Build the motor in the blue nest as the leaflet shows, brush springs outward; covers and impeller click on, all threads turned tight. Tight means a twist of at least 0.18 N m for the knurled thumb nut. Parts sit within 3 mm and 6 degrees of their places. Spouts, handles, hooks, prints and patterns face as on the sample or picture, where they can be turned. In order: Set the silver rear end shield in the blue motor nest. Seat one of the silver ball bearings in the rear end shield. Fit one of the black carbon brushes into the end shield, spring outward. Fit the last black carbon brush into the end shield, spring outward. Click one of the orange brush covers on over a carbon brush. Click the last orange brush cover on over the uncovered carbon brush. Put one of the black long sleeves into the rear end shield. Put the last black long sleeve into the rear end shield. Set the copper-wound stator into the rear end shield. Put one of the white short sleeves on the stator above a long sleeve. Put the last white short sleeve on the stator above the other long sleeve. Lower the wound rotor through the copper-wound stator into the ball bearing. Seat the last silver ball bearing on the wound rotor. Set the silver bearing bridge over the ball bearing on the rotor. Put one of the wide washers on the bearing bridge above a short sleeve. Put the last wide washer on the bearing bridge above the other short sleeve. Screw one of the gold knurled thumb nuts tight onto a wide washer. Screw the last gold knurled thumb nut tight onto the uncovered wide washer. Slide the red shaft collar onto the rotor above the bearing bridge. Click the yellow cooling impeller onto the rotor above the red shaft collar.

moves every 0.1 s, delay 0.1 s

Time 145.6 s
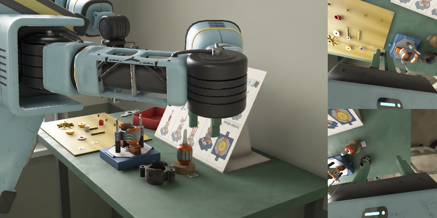C515 R524587507501600501552500415075e521540430 L466590582498600500556501417014e410517631

L537500458
L533500461500501499500
L525500471500501499500
L516500482
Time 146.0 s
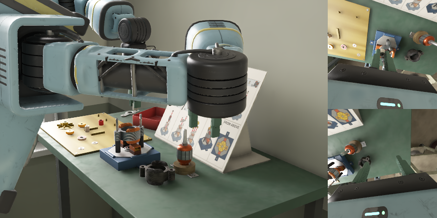C515 R524587507501600501552500415075e521540430 L480590566499600501555501416014e426519618

L507500493
hold
hold
L500500500
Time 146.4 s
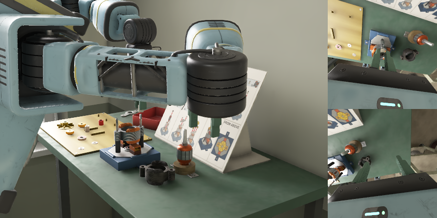C515 R524587507501600501552500415075e521540430 L482590564499600500555501416014e428519617

hold
L500503500e501498498
L500506501
L500507501
L500506500
